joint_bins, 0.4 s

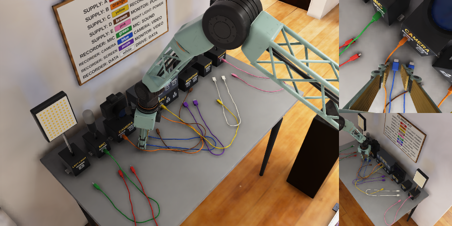R joints -12 60 87 10 24 -33, 938 213 29, 14 10 -98, 58 -81 0, 36. Torso joints 221. Base. Camera 211 726 1168, 49 -46 -74, -72 -69 -4

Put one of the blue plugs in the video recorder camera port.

128 128 128 128 128 128 0 128 128 128 128
